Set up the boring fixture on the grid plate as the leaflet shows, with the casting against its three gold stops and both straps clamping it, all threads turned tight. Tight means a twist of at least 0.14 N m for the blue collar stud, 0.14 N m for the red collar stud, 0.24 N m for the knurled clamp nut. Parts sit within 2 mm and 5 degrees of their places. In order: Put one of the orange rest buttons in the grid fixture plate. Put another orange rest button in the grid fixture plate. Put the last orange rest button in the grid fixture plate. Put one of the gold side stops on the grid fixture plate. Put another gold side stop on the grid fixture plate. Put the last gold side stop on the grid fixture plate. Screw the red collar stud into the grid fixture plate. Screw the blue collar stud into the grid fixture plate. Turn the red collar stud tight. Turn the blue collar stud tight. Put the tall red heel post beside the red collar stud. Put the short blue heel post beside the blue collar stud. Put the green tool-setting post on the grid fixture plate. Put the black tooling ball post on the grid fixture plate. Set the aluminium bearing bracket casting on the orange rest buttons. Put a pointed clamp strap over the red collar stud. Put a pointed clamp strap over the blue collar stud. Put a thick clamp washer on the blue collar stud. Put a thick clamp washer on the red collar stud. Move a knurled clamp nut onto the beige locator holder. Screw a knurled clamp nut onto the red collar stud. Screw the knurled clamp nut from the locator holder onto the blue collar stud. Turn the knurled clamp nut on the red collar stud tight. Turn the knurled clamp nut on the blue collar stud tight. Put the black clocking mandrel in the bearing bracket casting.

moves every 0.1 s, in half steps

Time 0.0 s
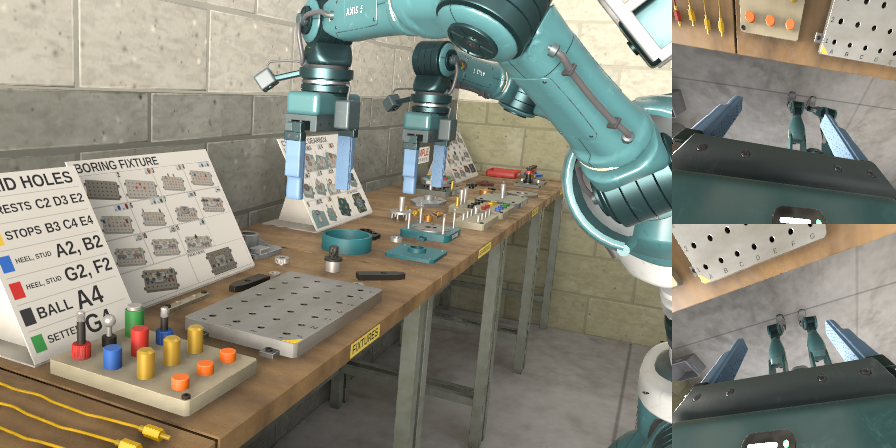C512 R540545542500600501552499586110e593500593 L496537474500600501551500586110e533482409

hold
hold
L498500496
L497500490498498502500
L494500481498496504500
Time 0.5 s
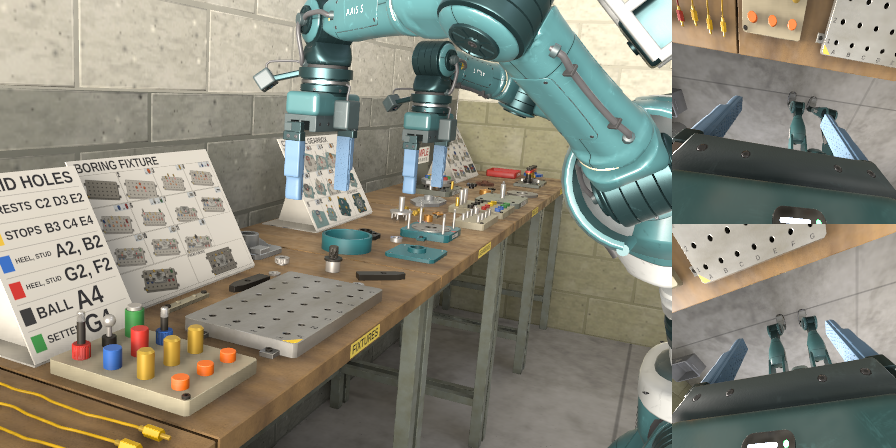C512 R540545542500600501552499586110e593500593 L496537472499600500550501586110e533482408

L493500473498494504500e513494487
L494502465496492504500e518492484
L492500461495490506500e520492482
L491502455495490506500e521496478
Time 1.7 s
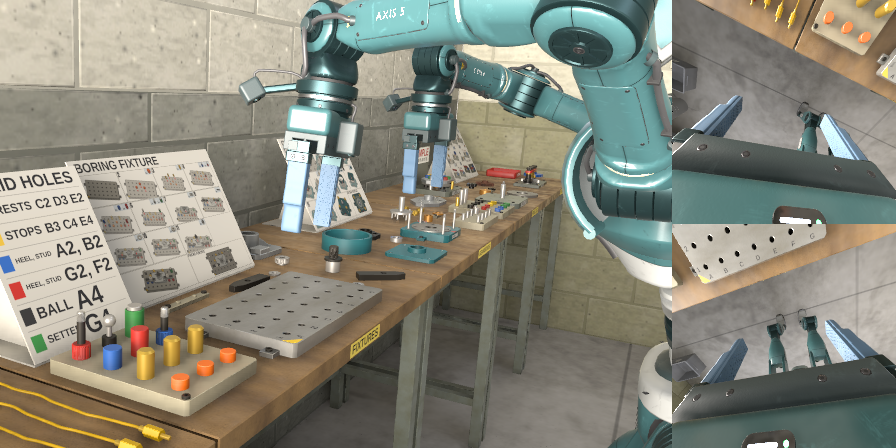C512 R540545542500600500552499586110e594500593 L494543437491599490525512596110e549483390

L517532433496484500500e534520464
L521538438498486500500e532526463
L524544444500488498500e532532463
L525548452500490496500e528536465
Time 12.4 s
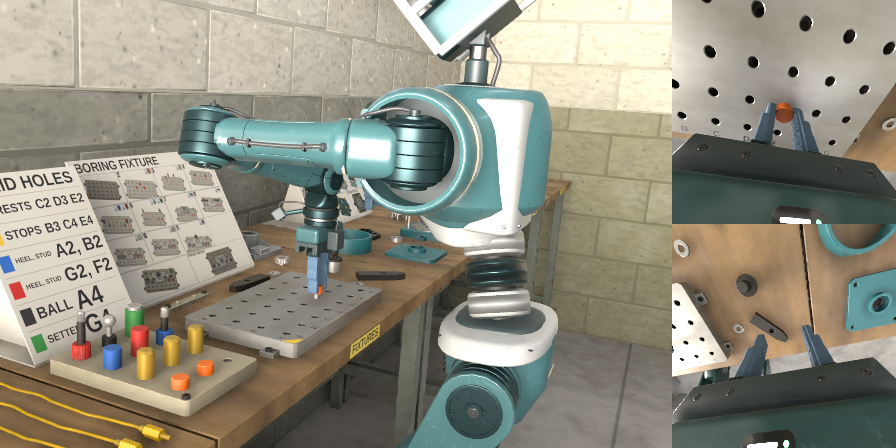C512 R528572646501600500545499589050e599522665 L496601568499600500545501589023e453525510

L500516500
hold
hold
hold
L500500500
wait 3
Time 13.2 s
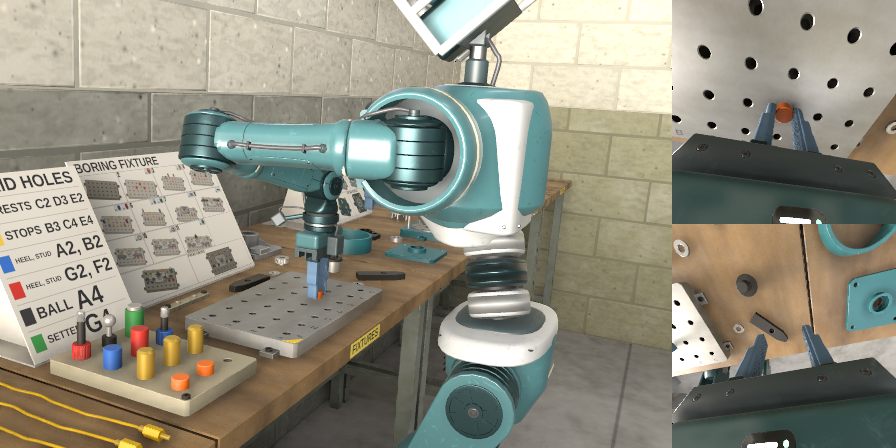C512 R528572646501600500545499589050e599522665 L496603568499600500545501589023e453526510

L500500500500500500511
hold
hold
hold
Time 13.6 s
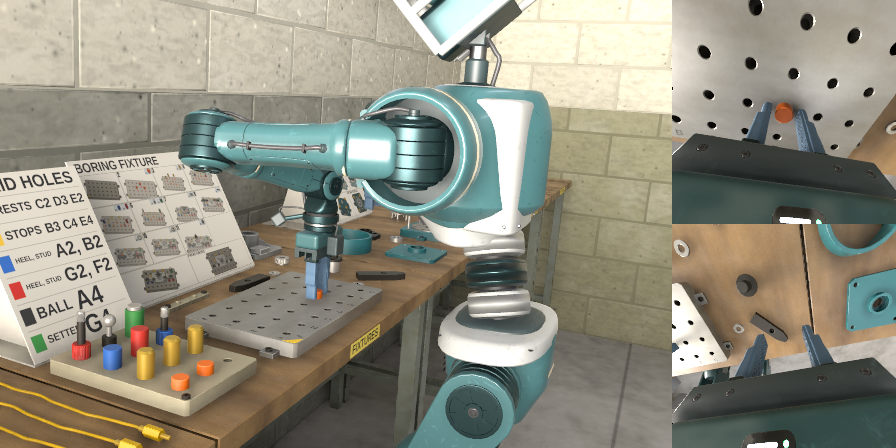C512 R528572646501600500545499589050e599522665 L496603568499600500545501589034e453526510

L500496500
L500484500
L497470488
L484460460
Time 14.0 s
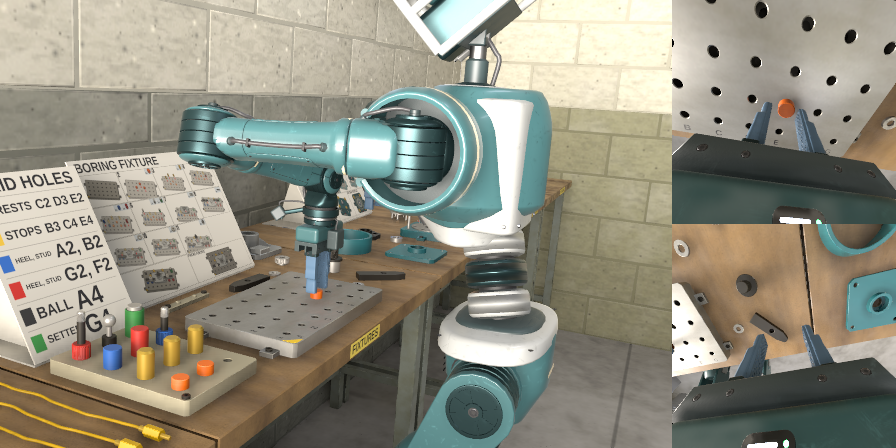C512 R528572646501600500545499589050e599522665 L495598566499600500545501589034e452525509

L471462430500500500503
L460476403
L454492388500500500500e492480368
L453500382
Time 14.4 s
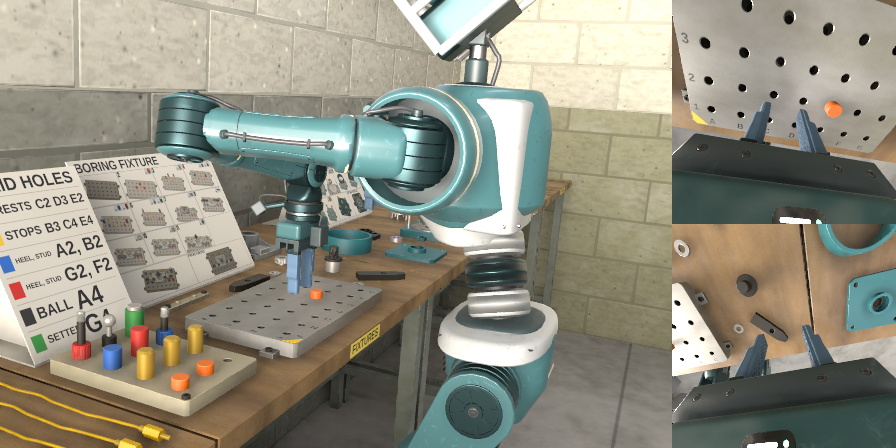C512 R528572646501600500545499589050e599522665 L487594546499600500545500589037e449520487

L453502382
L453502382
L453500382
L453500382
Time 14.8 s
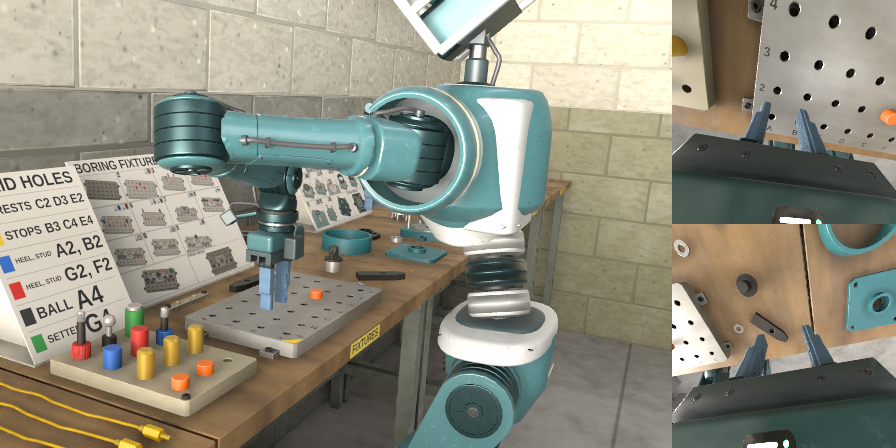C512 R528572646501600500545499589050e599522665 L478594524500600501545499589037e457520455

L451500382
L451502382
L453502380
L451500380
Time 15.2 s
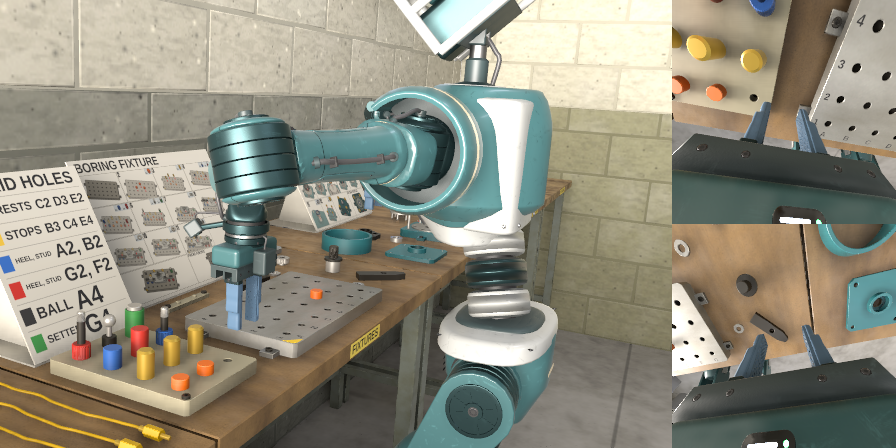C512 R528572646501600500545499589050e599522665 L467594497500600501545499589037e479523427

L452500384
L454502390e602524449
L463510411e572522470
R500500500 L477520449
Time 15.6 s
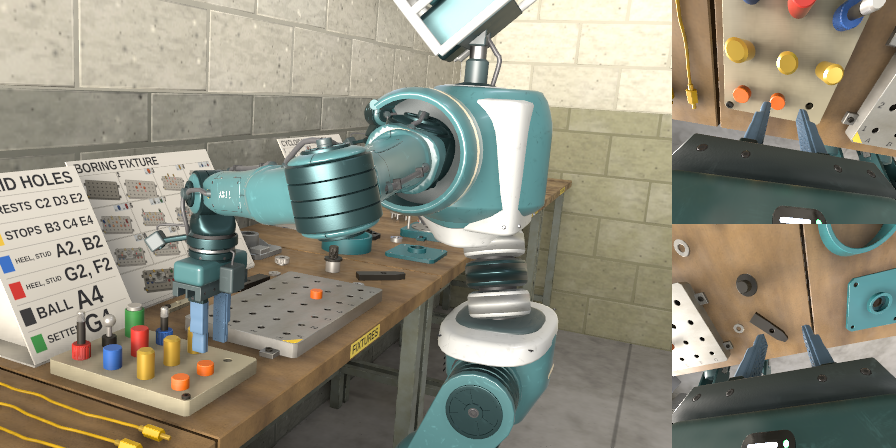C512 R528572646501600500545499589050e599523665 L459595477500600501545499589037e500528415

L492526481
hold
hold
L500500500
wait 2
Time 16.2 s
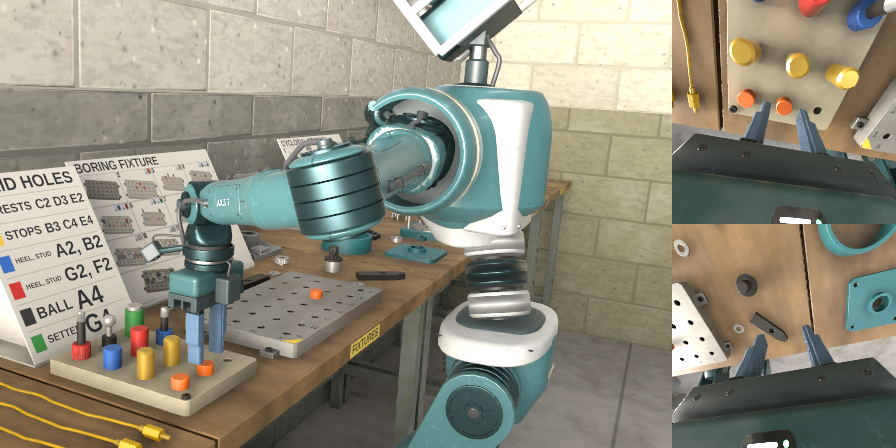C512 R528572646501600500545499589050e599523665 L459598476500600501545500589037e500528415

L500512500
L498524500
L498526500
L500522502500500500477
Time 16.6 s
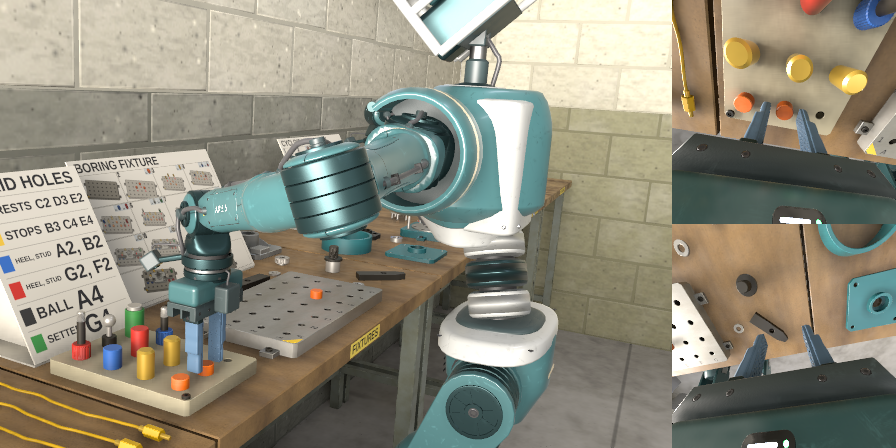C512 R528572646501600500545499589050e599523665 L458602476500600500545500589037e499528415

hold
L500504500
hold
hold
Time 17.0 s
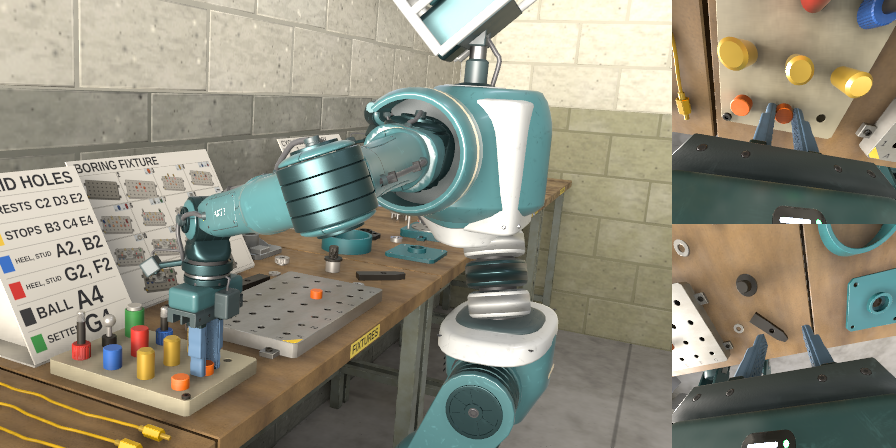C512 R528572646501600500545499589050e599523665 L458604476500600500545500589023e498527416

L500500500
L500498500
L500484500
L502468504
L507450527
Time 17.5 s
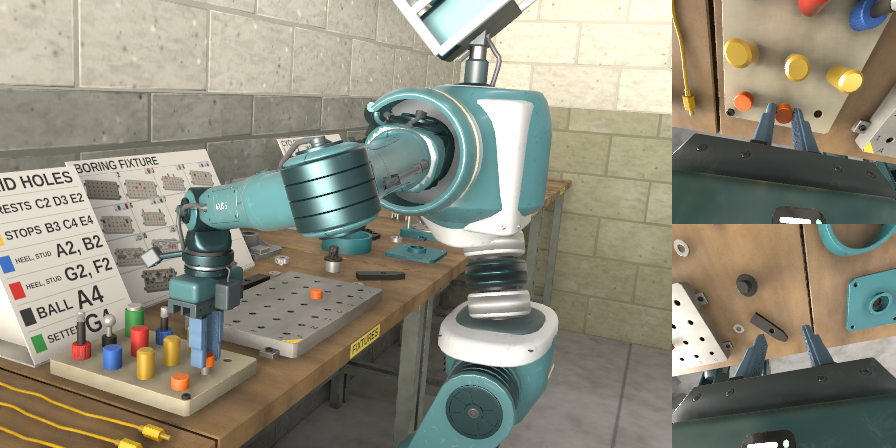C512 R528572646501600500545499589050e599523665 L459599477500600500545500589023e499528415

L512444558
L520460593
L526486615
L530498626500500500500e373464591
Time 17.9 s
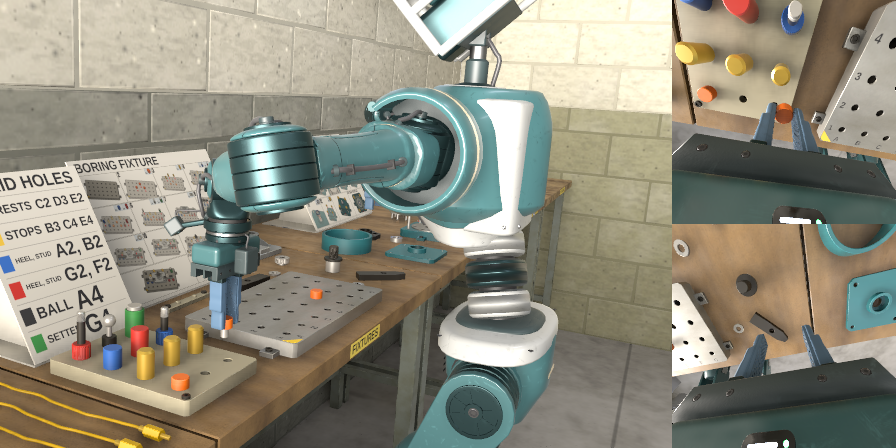C512 R528572646501600501545499589050e599523665 L462593493499600500545500589023e484524423

L530500628e375462609
L530500630e386470624
L530502630e402482640
L530500630e419486648
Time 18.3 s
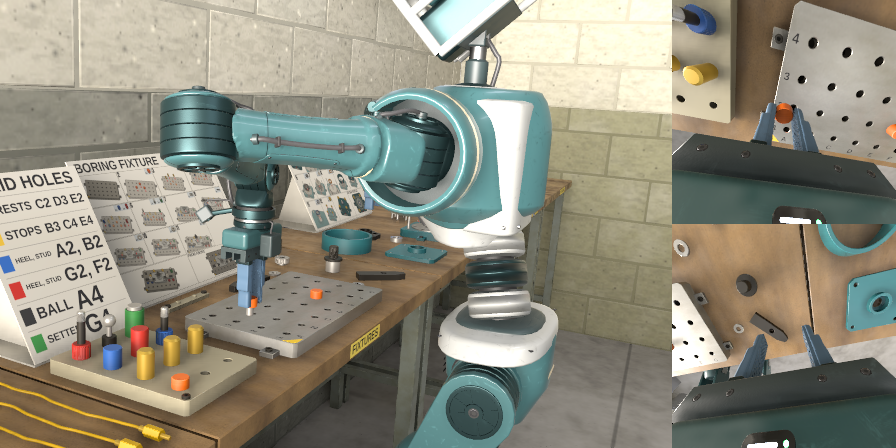C512 R528572646501600501545499589050e599523665 L470593523499600499545501589023e460518449

L530498630e438492646
L530498630e456496646
L530500630e472502646
L529502622e487504635
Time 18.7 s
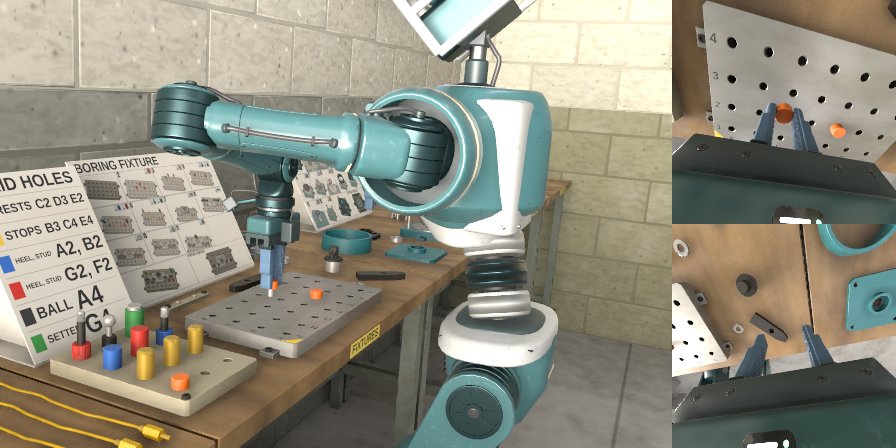C512 R528572646501600501545499589050e599523665 L476592550499600499545501589023e450517480

L526504610e498506614
L514516570
L505526531
L499520506
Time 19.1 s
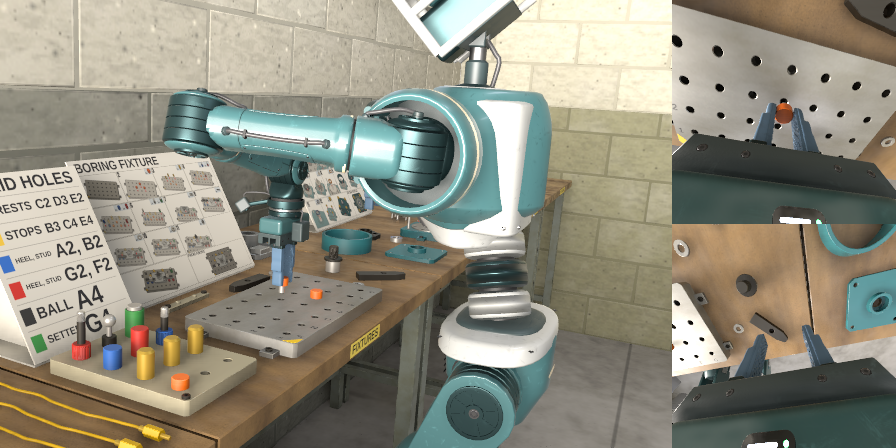C512 R528572646501600500545499589050e599523665 L479596562499600499545501589023e450519497

hold
hold
hold
hold
L498506500
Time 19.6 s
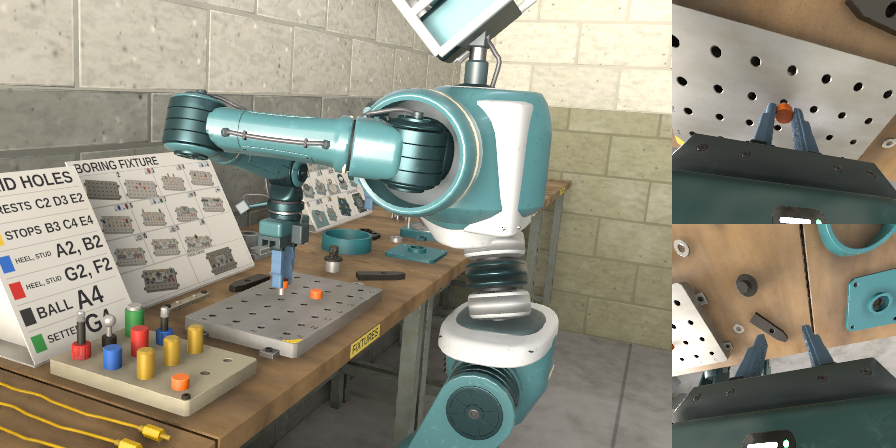C512 R528572646501600500545499589050e599523665 L479596562499600500545501589023e450520497

L500512502
L500524500
L500530500
L500526500
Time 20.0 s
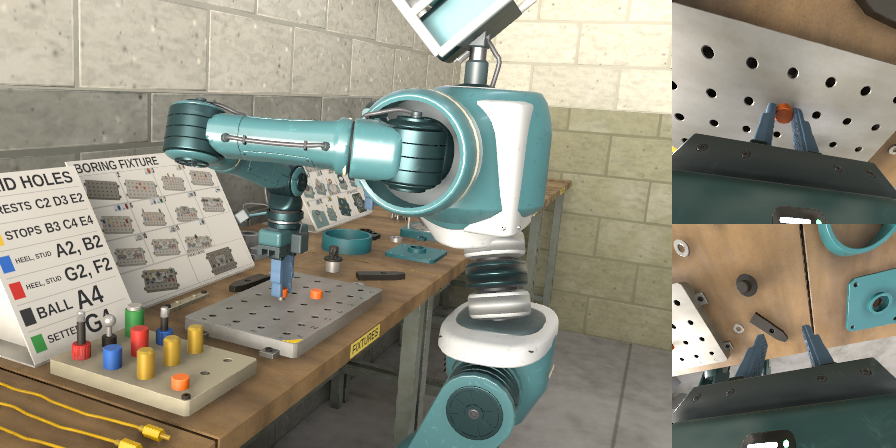C512 R528572646501600500545499589050e599523665 L479602562499600500545501589023e450523497

L500514500
L500506500
hold
hold
L500502500500500500511
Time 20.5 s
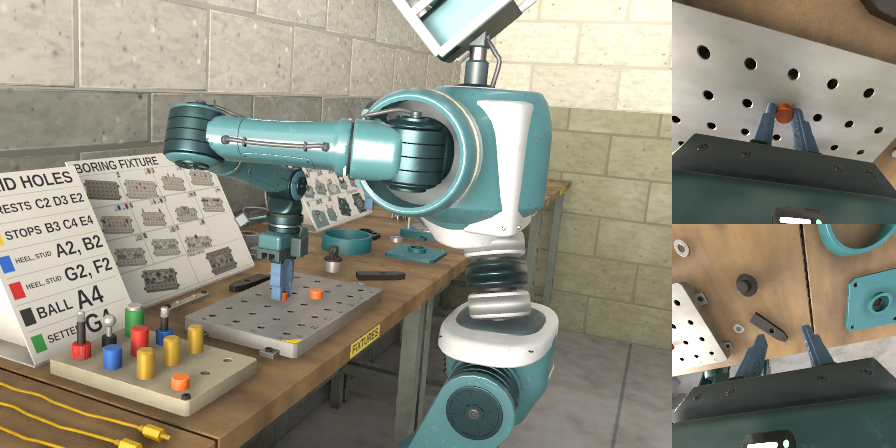C512 R528572646501600500545499589050e599523665 L479603562499600500545501589023e450524498

hold
hold
hold
L500492500
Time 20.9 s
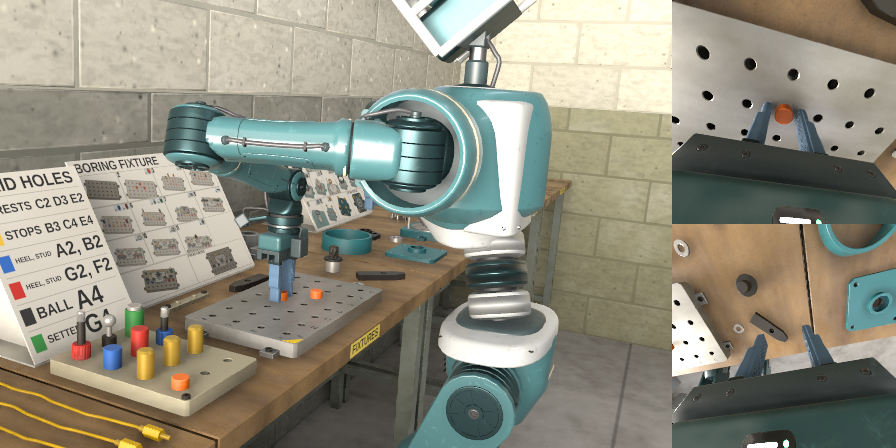C512 R528572646501600500545499589050e599523665 L479603562499600500545501589034e450524498

L500478500
L496464481
L487456450
L477462417500500500503e499470403
